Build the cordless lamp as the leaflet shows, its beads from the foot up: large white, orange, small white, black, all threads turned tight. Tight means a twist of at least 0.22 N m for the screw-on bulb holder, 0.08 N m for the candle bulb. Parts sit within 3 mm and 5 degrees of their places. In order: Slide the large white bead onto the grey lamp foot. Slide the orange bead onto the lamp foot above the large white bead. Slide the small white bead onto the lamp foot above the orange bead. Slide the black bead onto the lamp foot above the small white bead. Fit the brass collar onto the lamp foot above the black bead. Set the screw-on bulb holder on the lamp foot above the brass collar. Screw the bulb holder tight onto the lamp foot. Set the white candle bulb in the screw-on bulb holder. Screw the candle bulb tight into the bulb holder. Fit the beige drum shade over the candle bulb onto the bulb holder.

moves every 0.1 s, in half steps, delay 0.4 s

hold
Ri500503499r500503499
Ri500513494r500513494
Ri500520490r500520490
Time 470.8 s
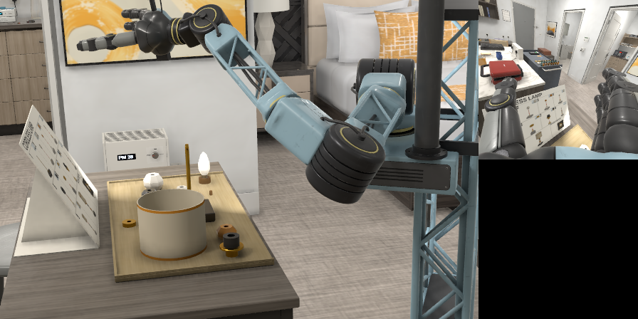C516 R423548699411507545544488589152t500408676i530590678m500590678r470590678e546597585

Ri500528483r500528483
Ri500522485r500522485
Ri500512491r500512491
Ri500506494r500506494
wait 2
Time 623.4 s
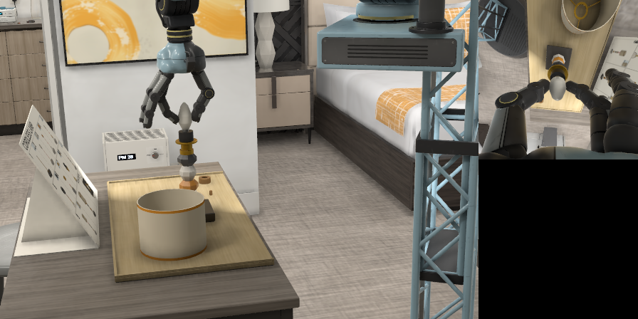C516 R463597700500600500402500482027t500473676i530595676m500523678r470595677e514468615

hold
hold
Rt500509498m500490497
R497498503t500503499m500497499
Rt500499500m500501500
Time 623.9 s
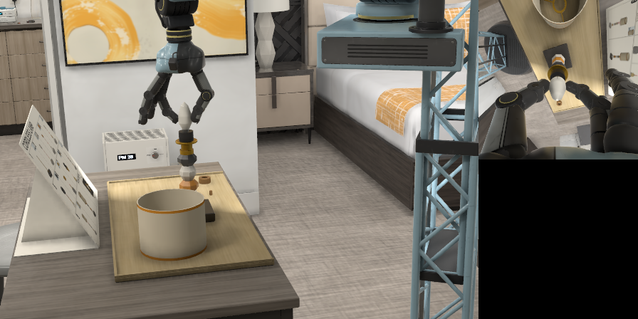C516 R463597700500600500401500517027t500473676i530595676m500523678r470595677e514471613

R497498503
Rm500501500
R500498503500494500500t500500499m500501500
R501498501500476500500t500498499i500502499m500504500r500502499
R500498500500454500500t500495499i500512494m500508500r500512493
R500500500500434500500t500494500i500520489r500517491e501488507
R500500500500420500500t500497500r500517490
R501500501500414500500t500499500i500514490r500516489
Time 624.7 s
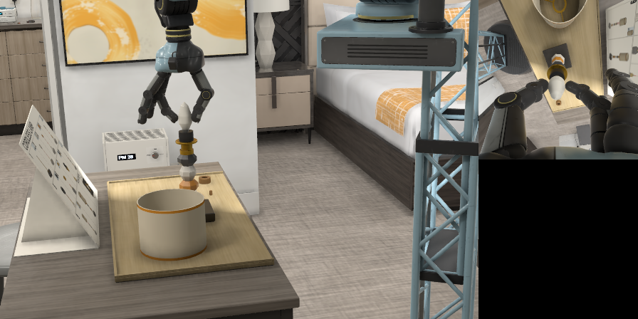C516 R462596700500600500401500515031t500469676i530595676m500524678r470595677e514470613

R500498500500414500500t500501500i500511491r500512490e499480513
R501500499499416499500i500509493r500510492
R501500499499416499500i500505496r500506495
R501500501500416500500i500503498e499480516
R501498501500414500500i500502499r500501499
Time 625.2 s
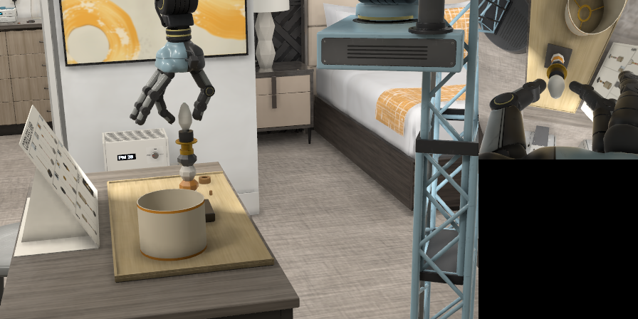C516 R462596700499600500409499458044t500465676i530614665m500532678r470614666e514466616

R503500500500414500500
R501500499500412500500e499476518
R500500500500412500500
R500500500499412499500
R501498501499412499500e496476524
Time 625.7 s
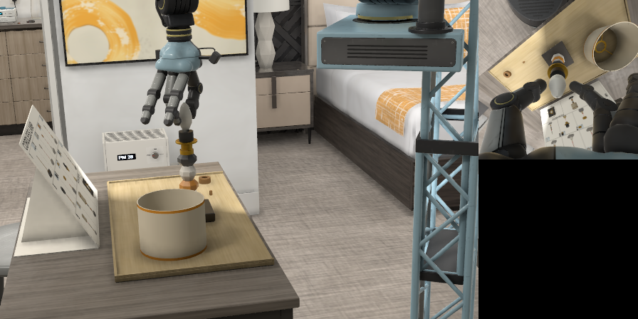C516 R463596700499600500464500407043t500465676i530624657m500532678r470624657e513461620

R501500501500412500500
R501500501500412500500
R500498500500412500500e496474527
R499498501499412499500
R500500500499412499500
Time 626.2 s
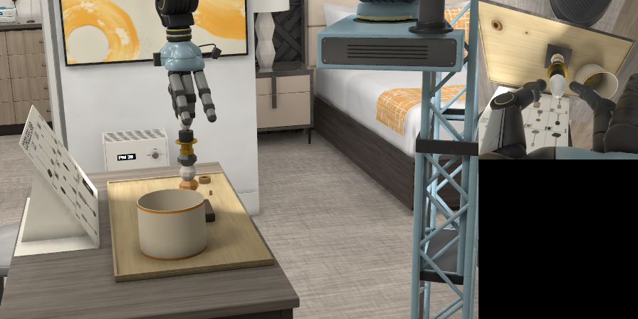C516 R463596700500600499541499409043t500465676i530625657m500532678r470625657e513454626

R501500501500412500500e497474531
R501500501499410501500
R501498501499408501500e497474534
R500498500499408499500
R500500500499408499500
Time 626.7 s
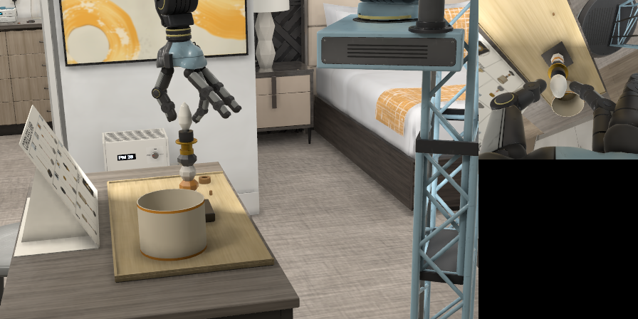C516 R463596700501600499591499459043t500465676i530625657m500532678r470625657e512447633

R499500501500408500500
R500500503500406500500
R500498500500408500500e499474541
R499498499499422499500
R500498500499442499500
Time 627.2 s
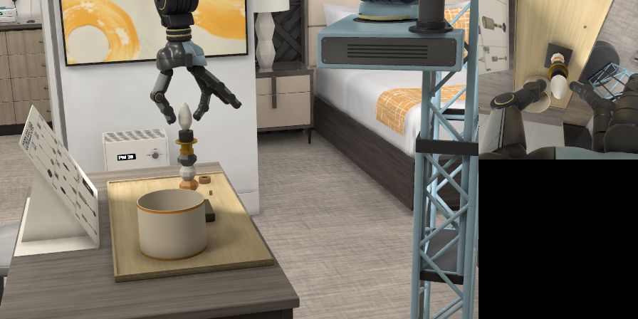C516 R463596700501600500589500546043t500465676i530625657m500532678r470625657e511440642

R501500501500468500500
hold
hold
hold
R499502501t500502500m500498500
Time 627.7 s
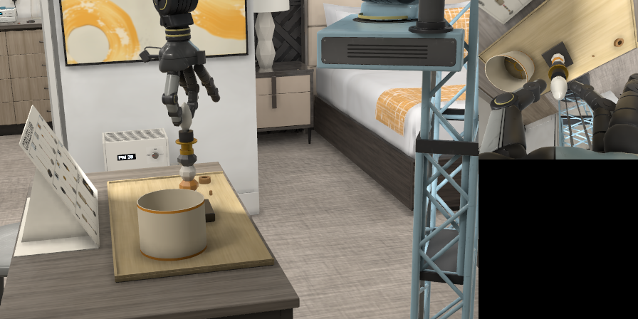C516 R463596701501600500535499594043t500465676i530625657m500532678r470625657e510434652

Rt500505500m500495500
R500502500
Rt500505500m500495500
Rt500505500m500495500
Rt500505500m500495500
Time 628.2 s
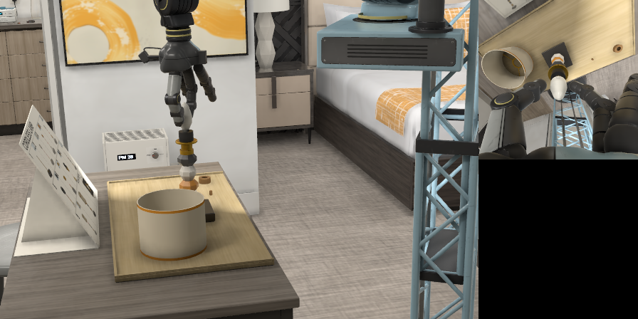C516 R463596701501600501531499595043t500466676i530625657m500532678r470625657e510433653

Rt500505500m500501500
Rt500501500m500497499
Rt500504498i500498502m500490497r500496503
R501500501500504500500t500508497i500494505m500483495r500493506
R501500501500522500500t500510497i500491508m500482494r500492506
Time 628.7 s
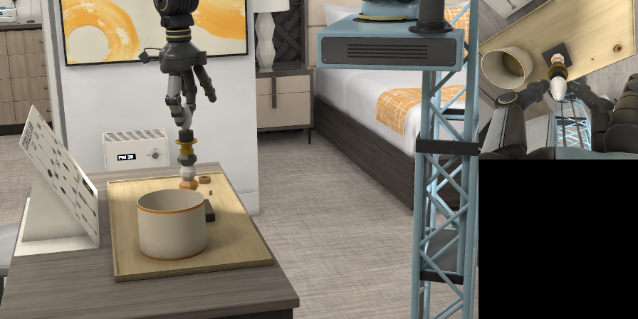C516 R463597701501600501531499595030t500473676i530625657m500526678r470625657e510433653

R500500500500546500500t500510497i500492507r500492506
R501500499500570500500i500492506r500492506e503522463
R501500499500588500500i500492506r500492505
R501500499500594500500i500494504r500492505
R501500499501594501500r500492505
R501500499501592501500r500492505e505532455
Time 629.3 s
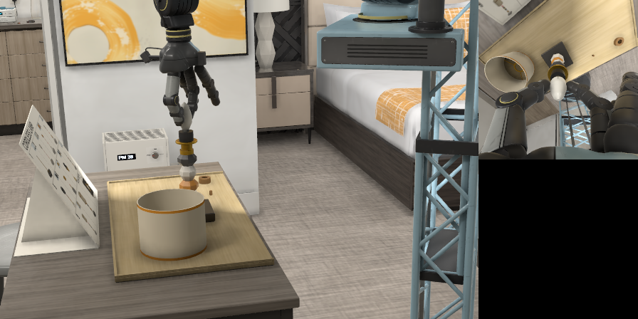C516 R463597701501600500546499589027t500474676i530617664m500524678r470616663e510435651

R500500497501592501500i500497502r500492505
R500500497500592500500i500495503r500491504
R500500497500592500500
R499500496500590500500i500498501r500495502
R499500496501588501500i500498501e504530465
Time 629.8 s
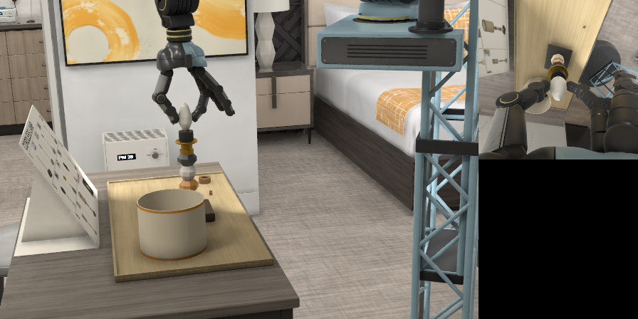C516 R463597701500600500596500528027t500474676i530608670m500524678r470604671e511442640

R499500496501588501500
R497500497500588500500
R497500497500588500500i500498501
R496502499500588500500e504530470
R497500497501590501500
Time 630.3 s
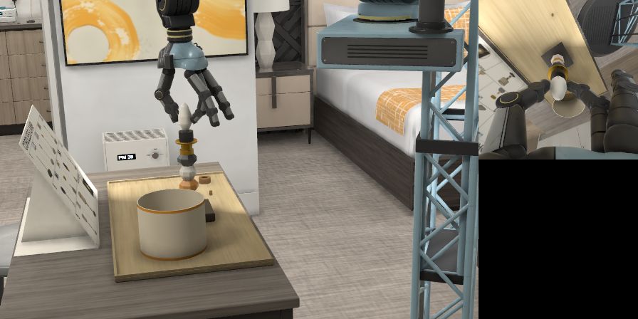C516 R463597701500600499586500450027t500474676i530603673m500524678r470595676e512449631

R496500499501590501500
R496502499500588500500i500498501
R496502499500588500500
R497502500501586501500e503528477
R496502501501586501500
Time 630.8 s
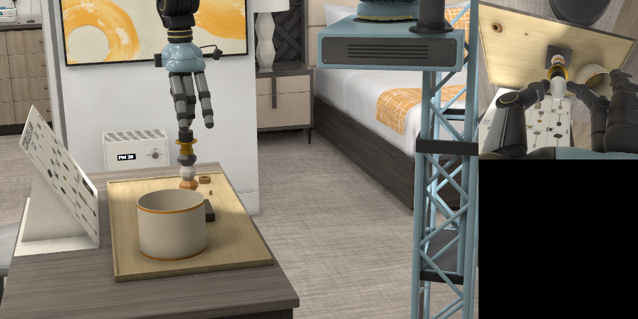C516 R463597700500600500524500403027t500474676i530601674m500524678r470595676e512456624

R496502501500586500500
R496500501500586500500e501524484
R496500501501584501500
R497502503501584501500
R496500504500586500500
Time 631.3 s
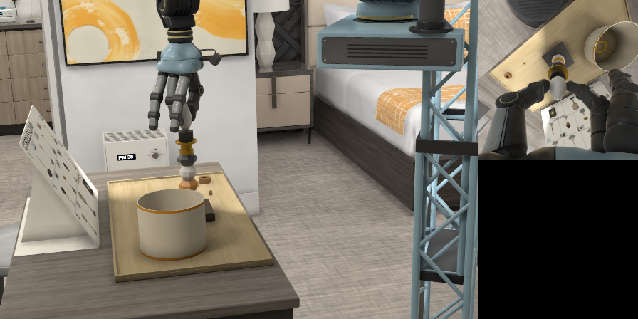C516 R463597700499600500448500414027t500473676i530600675m500524678r470595676e513462618

R496500504500584500500e499524487
R497502503501574501500
R497500503501558501500
R499500504500532500500
hold
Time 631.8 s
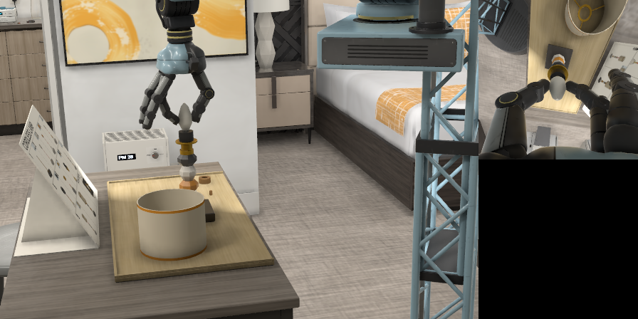C516 R463597700500600500403500474027t500473676i530600675m500523678r470595676e514468615

Rt500512496i500499500m500486495
hold
Rt500508498m500490497
Rt500502499i500501500m500497499
R497498503t500499500m500501500
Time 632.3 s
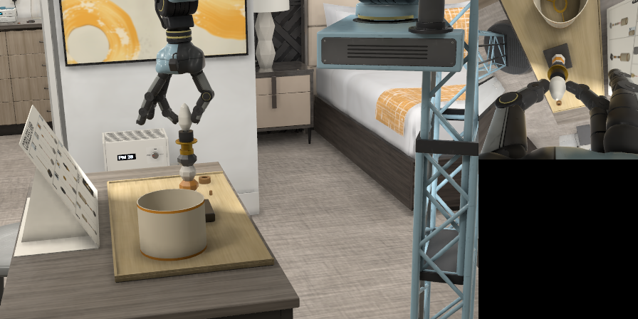C516 R463597700500600500401500516027t500473676i530600675m500523678r470595676e514471613

hold
R500498503500500500500t500499500m500501500
R500498503m500501500
R500498503500494500500t500498500m500504500
R500498500500474500500t500495499i500509494m500507500r500511494
R500500500500452500500t500494499i500517489r500517491
R500500500500432500500t500496499i500519487r500522487e499488507
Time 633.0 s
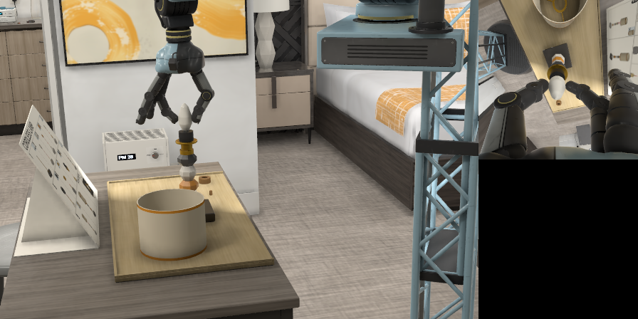C516 R462597700500600500401500516031t500470676i530600675m500524678r470595676e514471613

R500500500500420500500t500499500i500515489m500502500r500518489
R501500499500414500500i500510492r500512491
R503500500499414499500i500506495r500508494e500480511
R501500501499416499500t500501500
R500500500500416500500i500502498r500503497
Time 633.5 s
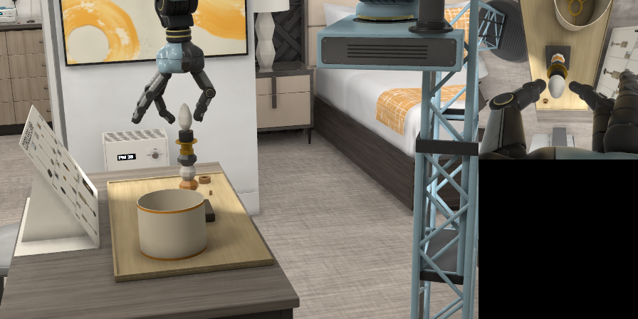C516 R462597700500600500401500486043t500465675i530614666m500531678r470610668e514468614

R500498500500416500500
R503498500500414500500e499480516
R501500501499414499500
R500500500499412499500
R500500500500412500500e499476521
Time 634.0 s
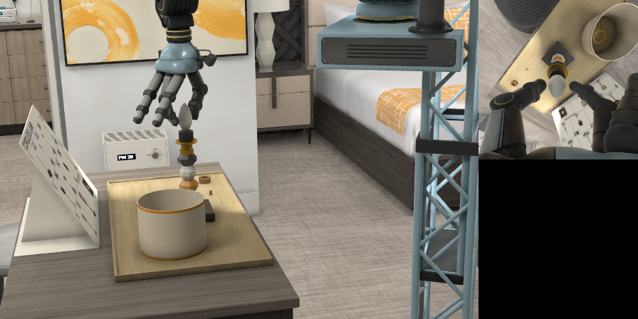C516 R462597700499600500439500421043t500465676i530624658m500532678r470624658e513463618

R501498501500412500500
R503500500500412500500e497478523
R500500500499412499500
R500500503499412499500e496476524
R500498500500412500500
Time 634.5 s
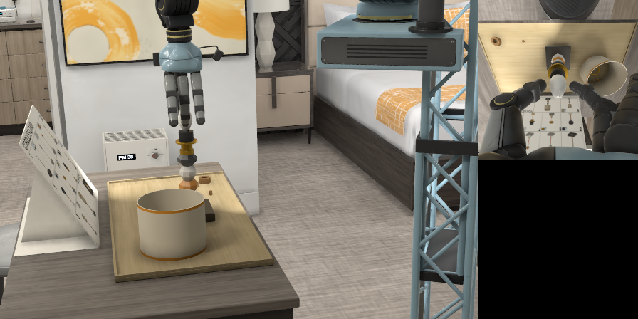C516 R463597700500600500520500402043t500465676i530625657m500532678r470624657e513457623

R500500500499412501500
R500500500497412500500e496474527
R500500503499412499500
R500498500500410500500
R500498500500408500500
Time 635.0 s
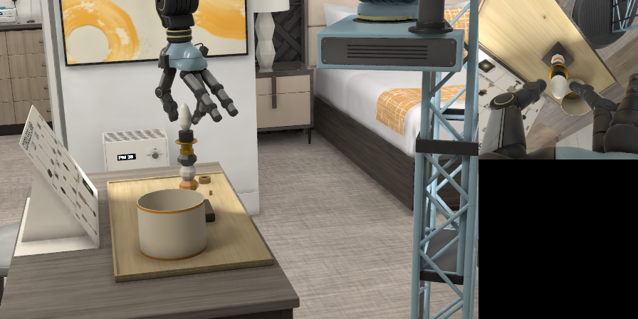C516 R463597700500600500584500446043t500465676i530625657m500532678r470624657e512450630

R501500501500408500500
R500500503499408499500e496474535
R500498500499408499500
R500498500500406500500
R500500500499410501500
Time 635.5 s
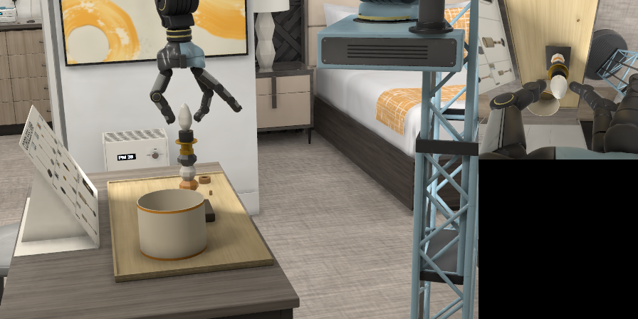C516 R463597700500600500599500516043t500465676i530625657m500532678r470624657e511443638

R500500503497424500500e496480535
R499498501499444499500
R500500497500470500500
hold
R501500501500500500500
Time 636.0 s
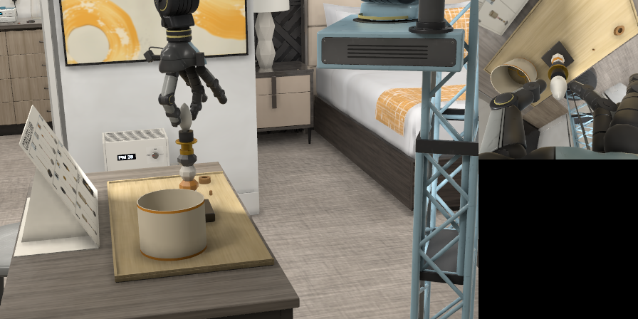C516 R463597701500600500554500584043t500465676i530625657m500532678r470624657e510436649

hold
hold
R501502501t500502500m500498500
R501502504t500504500m500496500
Rm500496500
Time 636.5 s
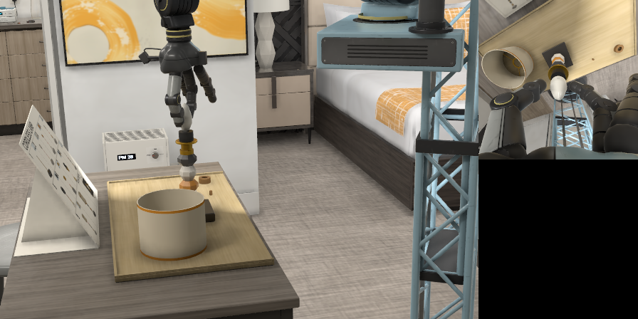C516 R463597701501600500530500595043t500465676i530625657m500532678r470624657e510434652

Rt500504500m500496500
R500500500t500504500m500496500
Rt500504500m500496500
Rt500504500m500496500
Rt500499500m500496500
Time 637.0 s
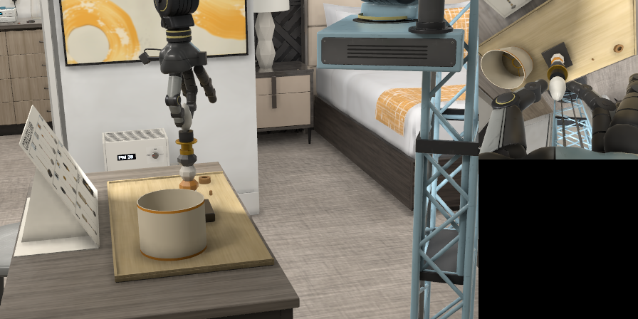C516 R463597701501600500531500595036t500468675i530625657m500528678r470624657e510434652

Rt500501500m500497499
R501500501500504500500t500506498i500495504m500491497r500496503
R500502500500526500500t500511497i500493506m500485495r500493506
R500502500500554500500t500512496i500493506m500484494r500492506
R501500499500578500500t500512497i500492506r500492506
R503500500501588501500i500492506m500484495r500492506
R501500499501594501500i500492506r500492505
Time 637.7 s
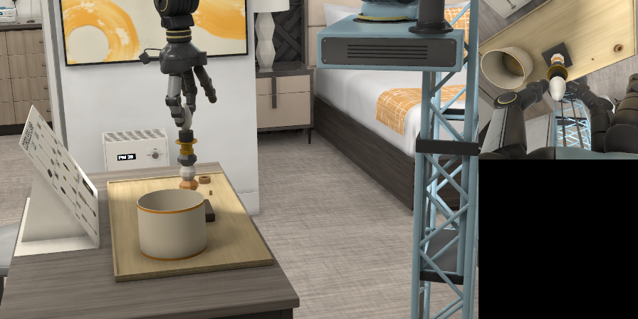C516 R463597701501600500532500595029t500471676i530624657m500524678r470624657e510434652

R501502499501594499500i500492505r500492505
R500502500500594500500i500492505m500483494r500492505e503534455
R500502500500592500500i500492505r500493504
R501502499501592501500i500492505r500493504
R499502499501590499500i500492504r500493504
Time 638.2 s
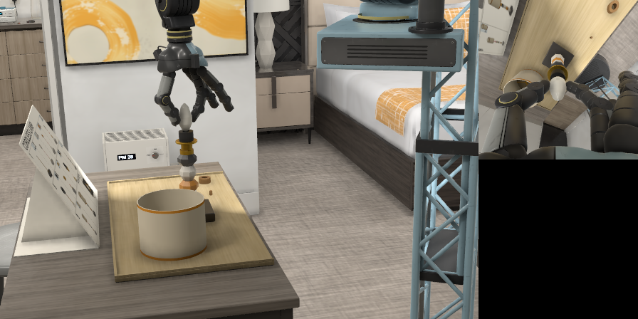C516 R463597701500600500583500555027t500473675i530612667m500523678r470612667e510439644

R499502499500590500500
R499502499501590501500r500495503
R499502499501590501500t500510497i500497501r500495502e503530466
R499502499500588500500
R496502499500586500500
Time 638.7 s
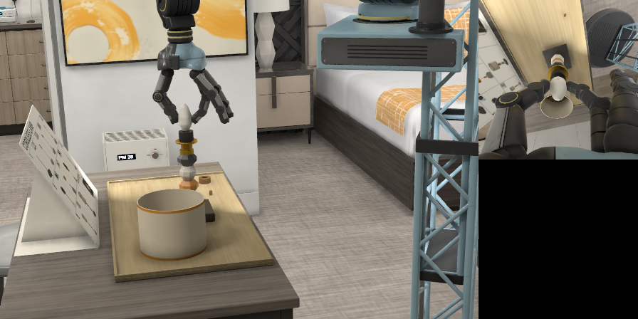C516 R463597701500600499599500483027t500473675i530601674m500524678r470602672e511447634

R497502500501586501500
R496502499501588501500e504532473
R496502501501588499500
R494502500500586500500
R496504501501586501500
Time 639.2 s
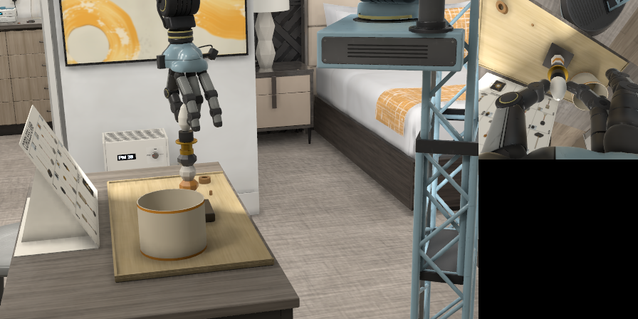C516 R463598701500600499550499413027t500474675i530595676m500524678r470594676e511454627

R497504503501588501500e501528479
R494504503503588500500
R494504503500588500500
R496502504500586500500
R497504506501586501500e499526487
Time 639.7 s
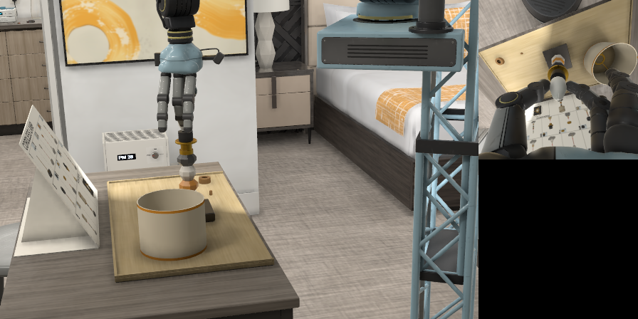C516 R463598700499600500474499403027t500474675i530595676m500524678r470594676e513460621

R496504504503586500500
R496504504503582500500
R496504507500568500500
R499502507500554500500e496516493
R499504504500540500500
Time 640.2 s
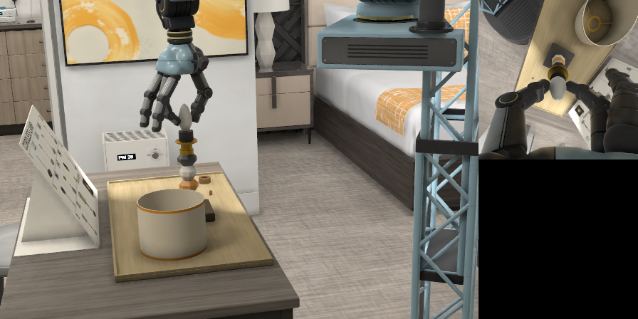C516 R463598700500600500413500450027t500473676i530595676m500523677r470594676e513466617

R499504504501528501500
R500502506501518501500
R499502504500512500500
R499504504500508500500
R499504504500506500500
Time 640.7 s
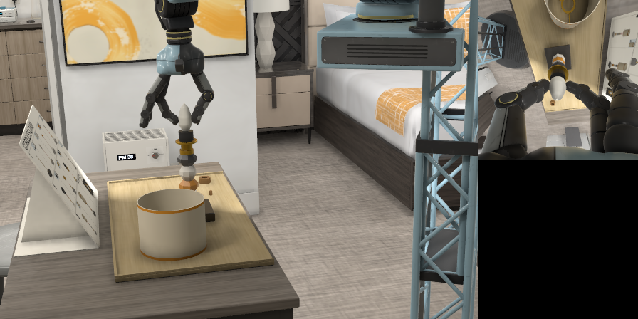C516 R463598700500600500400500502027t500473676i530595676m500523677r470594676e513470614

hold
hold
hold
hold
hold
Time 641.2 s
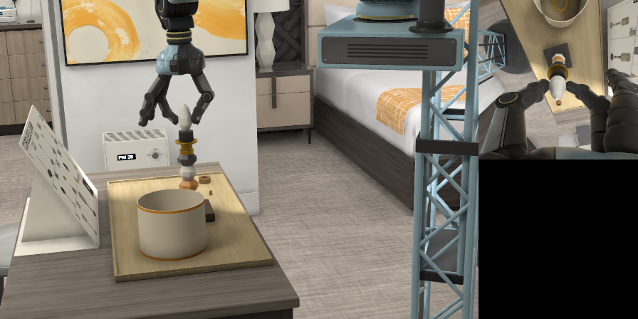C516 R463598701500600500401500516027t500472676i530595676m500523677r470594676e513471614

hold
hold
hold
hold
hold
hold
hold
Rm500485495
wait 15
R499502501501508501500
R499502501501518501500
R499504501500520500500
R497504503500516500500
hold
R499502501
hold
